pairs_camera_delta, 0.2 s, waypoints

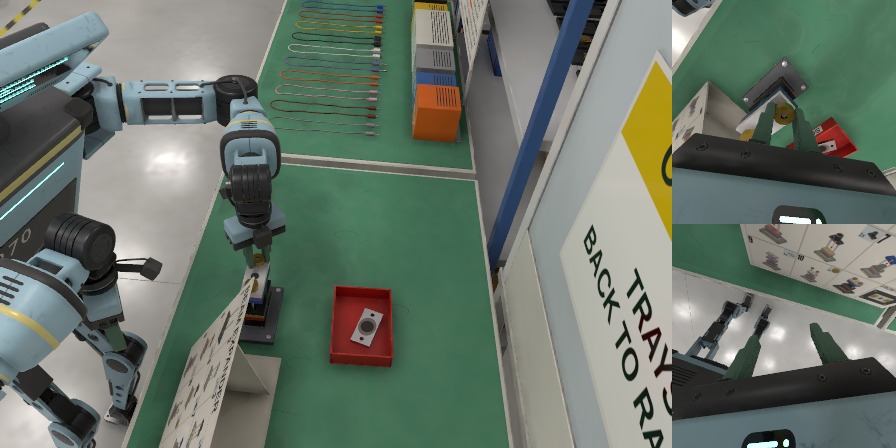R -372 170 941, -5 70 71, 40 66 -63, 70. L -163 73 1169, -4 71 71, 85 -34 39, 25. Base. Camera 1041, 4 -71 -71

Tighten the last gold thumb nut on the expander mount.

R: position x=+0 y=+0 z=+0 | L: position x=+0 y=-1 z=+1 rotation rx=-1.2 ry=+21.2 rz=+21.2 grip=-5 | base forward=+0 left=+0 turn_left=+0.0
